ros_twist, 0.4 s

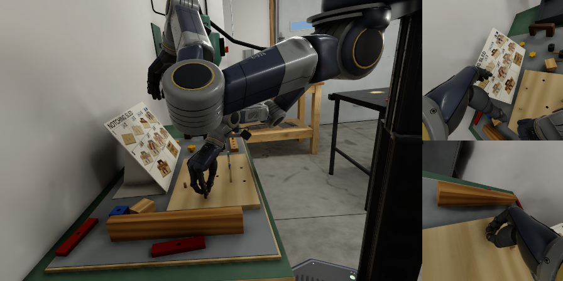R 414 218 58, 4 9 -100, 38 92 10, 1, tips 15 38 124, 24 53 126, 7 55 126, -10 41 60, -22 40 55. L 522 150 335, 0 0 -100, -94 34 0, 96, tips 15 12 123, 21 -106 124, 4 -106 125, -13 -107 122, -28 -104 102. Base. Camera 131 722 417, 41 -85 -33, -91 -40 -11

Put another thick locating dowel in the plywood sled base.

right_twist: {linear: {x: 0.002, y: -0.001, z: -0.006}, angular: {x: 0.00, y: 0.00, z: 0.00}}
right_gripper: {position: 0.000}
right_thumb: {thumb_x: 0.000, thumb_y: 0.000, thumb_z: 0.000}
right_index: {index_x: 0.000, index_y: 0.000, index_z: 0.000}
right_middle: {middle_x: 0.000, middle_y: 0.000, middle_z: 0.000}
right_ring: {ring_x: 0.000, ring_y: 0.000, ring_z: 0.000}
right_little: {little_x: 0.000, little_y: 0.000, little_z: 0.000}
left_twist: {linear: {x: 0.000, y: 0.000, z: 0.000}, angular: {x: 0.00, y: 0.00, z: 0.00}}
left_gripper: {position: 0.096}
left_thumb: {thumb_x: 0.000, thumb_y: 0.000, thumb_z: 0.000}
left_index: {index_x: 0.000, index_y: 0.000, index_z: 0.000}
left_middle: {middle_x: 0.000, middle_y: 0.000, middle_z: 0.000}
left_ring: {ring_x: 0.000, ring_y: 0.000, ring_z: 0.000}
left_little: {little_x: 0.000, little_y: 0.000, little_z: 0.000}
cmd_vel: {linear: {x: 0.000, y: 0.000}, angular: {z: 0.000}}
